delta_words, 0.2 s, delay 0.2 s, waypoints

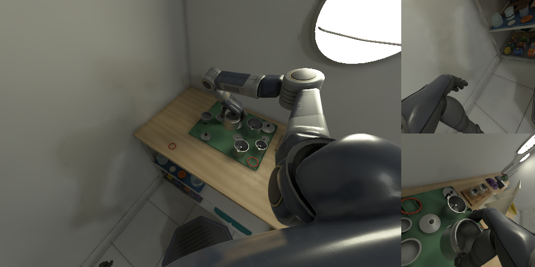R 159 530 506, 0 100 0, 98 0 -22, 77, tips 14 1 125, 24 93 125, 6 93 125, -10 42 56, -22 42 51. L -375 859 -126, 0 100 0, 50 0 -87, 96, tips 15 12 123, 21 -106 124, 4 -106 125, -13 -107 122, -28 -104 102. Base. Camera 1492, 0 80 60, 100 0 0

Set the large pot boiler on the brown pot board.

R right 101 up 22 near 16 cw 6 close 14t501529498i499484500m501486499r500501500l501499500 L right 1 up 1 tipaway 0 B500500500
